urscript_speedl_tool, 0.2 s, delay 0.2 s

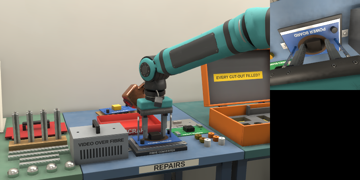R 65 403 1086, 0 100 0, -95 0 -30, 54. Camera 454, 0 23 97, 100 0 0

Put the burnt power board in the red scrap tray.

speedl(in_tool([0.001, -0.002, 0.002, 0.01, 0.01, 0.00]), a=5)
rq_move(197)
